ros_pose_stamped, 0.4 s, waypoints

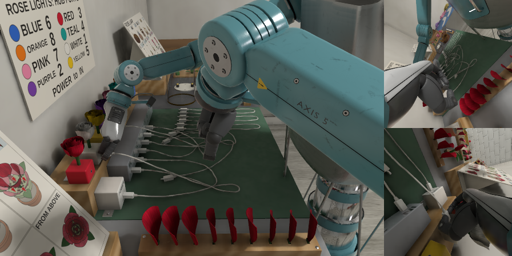R 640 -6 102, 46 -3 -89, -8 99 -7, 2, tips 21 34 107, 18 57 109, 6 44 63. L 378 220 259, 25 0 -97, 0 100 0, 8, tips 17 -30 106, 18 -63 108, 6 -44 74. Base. Camera 388 608 512, 3 -88 -48, -100 -1 -3
right_pose: {position: {x: 0.6399, y: -0.0058, z: 0.1018}, orientation: {x: -0.047, y: 0.970, z: -0.026, w: 0.237}}
right_gripper: {position: 0.0017}
right_thumb: {thumb_x: 0.0211, thumb_y: 0.0341, thumb_z: 0.1066}
right_index: {index_x: 0.0182, index_y: 0.0573, index_z: 0.1091}
right_middle: {middle_x: 0.0061, middle_y: 0.0444, middle_z: 0.0628}
left_pose: {position: {x: 0.3777, y: 0.2202, z: 0.2593}, orientation: {x: -0.002, y: 0.992, z: 0.000, w: 0.125}}
left_gripper: {position: 0.0082}
left_thumb: {thumb_x: 0.0174, thumb_y: -0.0301, thumb_z: 0.1062}
left_index: {index_x: 0.0181, index_y: -0.0630, index_z: 0.1077}
left_middle: {middle_x: 0.0063, middle_y: -0.0436, middle_z: 0.0743}
base: {forward: 0.0000, left: 0.0000, turn_left: 0.000}

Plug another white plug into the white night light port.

right_pose: {position: {x: 0.6379, y: -0.0070, z: 0.1021}, orientation: {x: -0.047, y: 0.970, z: -0.026, w: 0.237}}
right_gripper: {position: 0.0072}
right_thumb: {thumb_x: 0.0215, thumb_y: 0.0304, thumb_z: 0.1067}
right_index: {index_x: 0.0180, index_y: 0.0618, index_z: 0.1094}
right_middle: {middle_x: 0.0061, middle_y: 0.0431, middle_z: 0.0629}
left_pose: {position: {x: 0.3776, y: 0.2201, z: 0.2593}, orientation: {x: -0.002, y: 0.992, z: 0.000, w: 0.125}}
left_gripper: {position: 0.0087}
left_thumb: {thumb_x: 0.0179, thumb_y: -0.0293, thumb_z: 0.1066}
left_index: {index_x: 0.0175, index_y: -0.0635, index_z: 0.1078}
left_middle: {middle_x: 0.0063, middle_y: -0.0432, middle_z: 0.0743}
